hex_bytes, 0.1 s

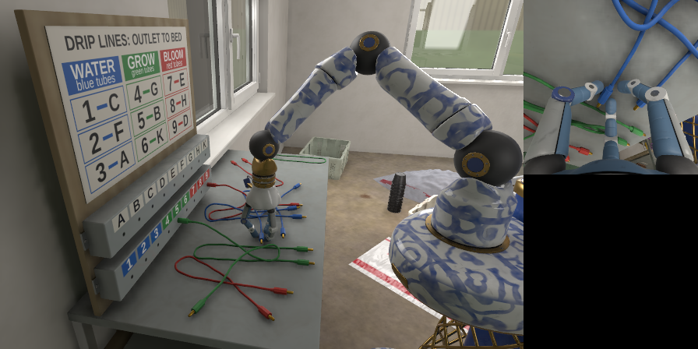R 6 515 774, -1 100 0, 100 1 0, 25, tips 0 -21 147, 17 10 146, -17 10 146. Base. Camera 529, 0 40 92, 100 0 0

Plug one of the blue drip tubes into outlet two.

800800800800800800E2B80080080080080080080C7F8800800800800
